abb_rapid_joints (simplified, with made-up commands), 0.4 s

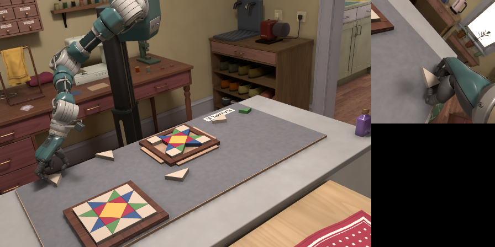R joints -56 12 62 96 18 -59 71, -100 -630 32, 0 0 -100, -44 -90 0, 32, tips 15 15 109, 16 79 109, 7 43 74, -9 41 66, -21 39 59. Torso joints 895. Base. Camera 631 -1502 664, -25 87 -42, 97 23 -9
MoveAbsJ [-56.3,11.8,61.6,95.7,18.1,-58.9,71.1], v10, fine, tool0;
g_MoveTo 31.8;
Set_thumb [15.3,14.5,108.7];
Set_index [15.5,79.1,109.0];
Set_middle [6.5,43.5,74.0];
Set_ring [-9.5,40.7,65.6];
Set_little [-20.9,39.3,59.3];
Set_torso [894.9];
Set_base [0.0,0.0,0.0];

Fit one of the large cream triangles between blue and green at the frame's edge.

MoveAbsJ [-55.5,11.9,61.1,94.4,17.4,-58.1,71.1], v20, fine, tool0;
g_MoveTo 31.4;
Set_thumb [15.2,14.4,108.7];
Set_index [15.1,79.2,109.0];
Set_middle [6.5,43.5,73.8];
Set_little [-20.7,39.3,59.4];
